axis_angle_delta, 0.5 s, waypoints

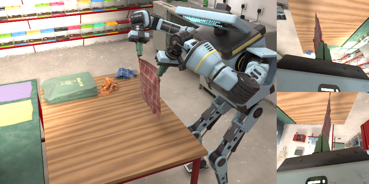R 522 -130 1163, 21 64 -74, -96 0 -27, 2. L 522 126 1157, 23 -42 -88, 97 -1 25, 2. Base. Camera 1005 1104 1693, -31 -81 -50, -93 37 -2

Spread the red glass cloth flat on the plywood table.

right position: 0.0 -0.1 0.0; rotation: 0.03 1.00 -0.07 0.1; gripper: 0.0
left position: 0.0 0.0 0.0; rotation: 0.21 -0.68 0.71 0.1; gripper: 0.0
base: -0.2 6.3 0.0
